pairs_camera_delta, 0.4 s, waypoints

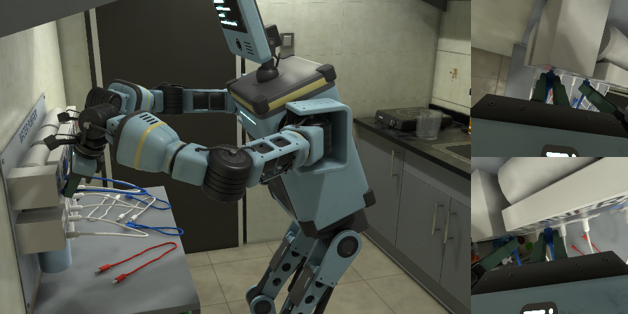R -423 48 1256, -36 93 -11, -22 3 98, 14. L -400 78 1161, -48 76 44, -25 -60 76, 14. Base. Camera 1532, -1 -95 -31

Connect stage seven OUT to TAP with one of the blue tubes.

R: position x=-25 y=+5 z=-6 rotation rx=-1.1 ry=-0.2 rz=+2.2 grip=-14 | L: position x=-9 y=-5 z=-4 rotation rx=-0.3 ry=-0.6 rz=+1.2 grip=-14 | base forward=+0 left=+0 turn_left=+0.0
